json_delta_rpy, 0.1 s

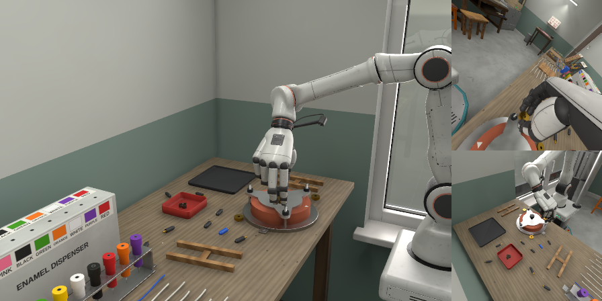R 486 154 111, -1 0 -100, -17 99 1, 19, tips 22 47 176, 34 87 178, 9 89 178, -15 61 80, -31 60 72. Base. Camera 41 1217 648, 48 -81 -33, -86 -51 -1

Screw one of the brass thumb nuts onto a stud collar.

{"arm": {"position": {"x": -4.4, "y": 0.1, "z": -1.1}, "grip": 0.03}}
